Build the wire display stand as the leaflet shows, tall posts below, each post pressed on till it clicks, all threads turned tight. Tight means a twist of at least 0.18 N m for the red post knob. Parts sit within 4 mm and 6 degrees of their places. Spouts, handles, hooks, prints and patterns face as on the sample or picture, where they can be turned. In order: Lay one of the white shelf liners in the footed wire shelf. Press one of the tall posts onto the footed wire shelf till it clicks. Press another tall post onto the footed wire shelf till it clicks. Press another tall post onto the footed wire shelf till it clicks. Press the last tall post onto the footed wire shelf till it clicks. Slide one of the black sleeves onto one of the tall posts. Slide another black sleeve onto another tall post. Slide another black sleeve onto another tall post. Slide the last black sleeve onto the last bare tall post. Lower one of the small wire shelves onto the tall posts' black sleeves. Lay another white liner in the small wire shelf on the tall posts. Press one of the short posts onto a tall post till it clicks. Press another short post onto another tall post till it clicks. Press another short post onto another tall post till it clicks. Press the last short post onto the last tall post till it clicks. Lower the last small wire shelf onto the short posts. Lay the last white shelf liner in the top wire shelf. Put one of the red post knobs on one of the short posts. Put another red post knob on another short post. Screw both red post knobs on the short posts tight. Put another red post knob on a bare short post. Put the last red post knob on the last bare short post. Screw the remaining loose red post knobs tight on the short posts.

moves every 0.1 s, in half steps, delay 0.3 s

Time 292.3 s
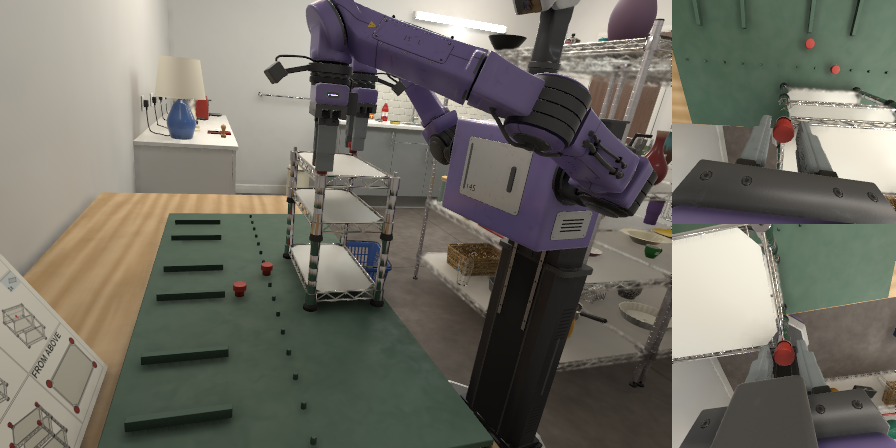C518 R513530486499600500460500592034e543473565 L498530419500600500474500597034e576499400

R499500502500354500500 L500500500500360500500
R499500502500354500500e459552503 L500500500500360500500e511472512
R500500500500354500500 L501498498499360502500
R500500500500356500500e462552498 L502500501500362500500
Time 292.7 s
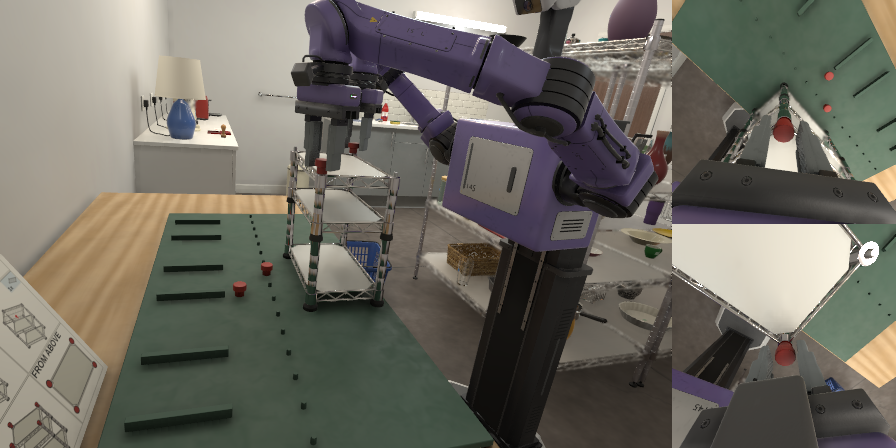C518 R513530486500600500406500533034e535481568 L497530419500600500413500550034e577494402

R500500500500356500500 L500500500500362500500
R500500500500356500500e467552491 L500500500500362500500
R500500500500356500500 L501498498500360500500
R500500500500354500500 L501498498500360500500
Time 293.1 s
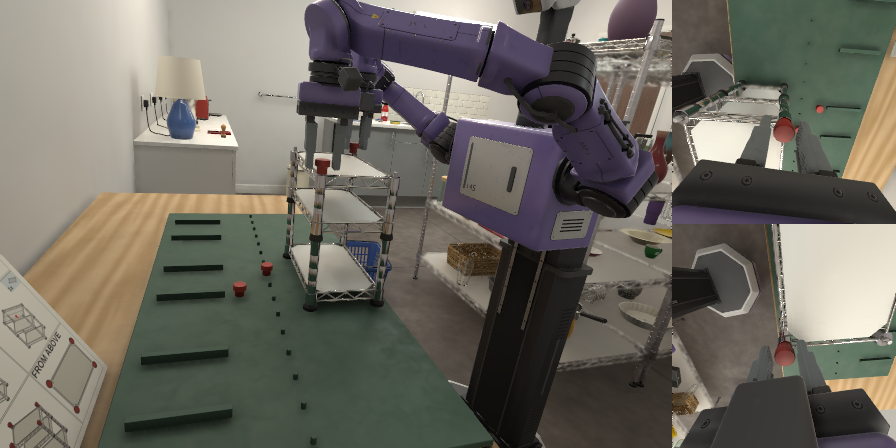C518 R513530486500600500412500453034e528489568 L498531419500600500404500474034e579489405

R500500500500354500500e474550489 L501498498500360500500e505480523
R500500500500354500500 L500498500500360500500
R500500500500356500500e474554484 L500500500500360500500
R500500500500356500500 L500500500500360500500
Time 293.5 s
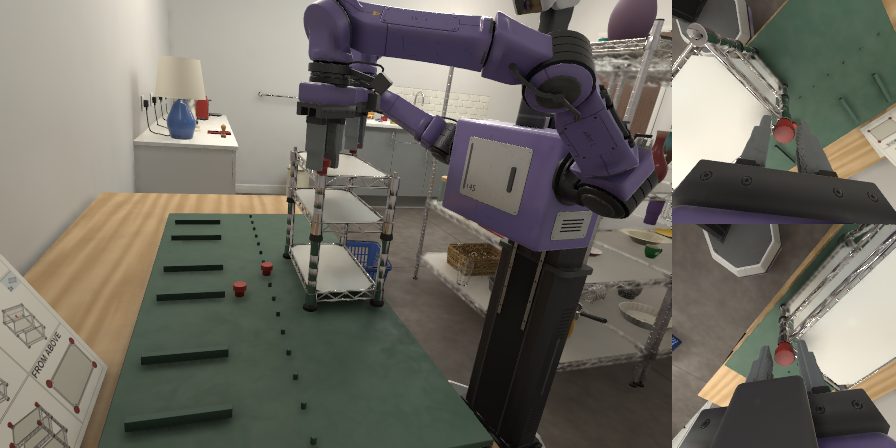C518 R513530486501600500474500403034e523497567 L498530419500600500451500413034e580485409

R500500500500356500500e487530491 L500500500500360500500
R500500500499362502500e493516495 L500500500500368500500
R500500500500400500500 L500498500500404500500
R500500500500444500500
